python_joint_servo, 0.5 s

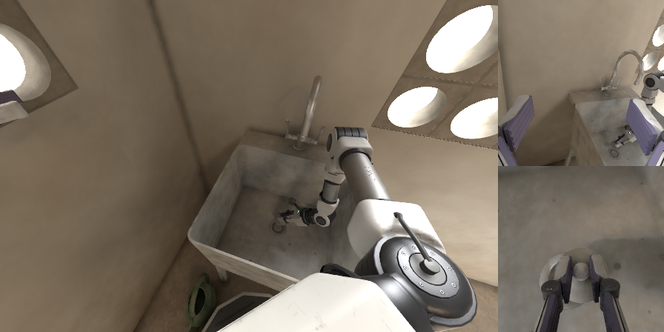R joints 83 37 104 -60 57 159, 418 -356 632, 57 41 -71, 59 -81 0, 19. L joints 157 27 103 73 -63 61, 586 201 1280, 38 -92 -7, -91 -38 15, 96. Torso joints 647. Camera 125 -35 1457, 59 -29 -75, -44 -90 0
right.servo_j([1.447, 0.642, 1.814, -1.044, 0.996, 2.776])
right.gripper.move(0.019)
left.servo_j([2.741, 0.479, 1.806, 1.282, -1.108, 1.071])
left.gripper.move(0.096)
torso.move(0.647)

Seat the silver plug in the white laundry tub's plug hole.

right.servo_j([1.305, 0.523, 1.735, -0.951, 1.099, 2.786])
right.gripper.move(0.000)
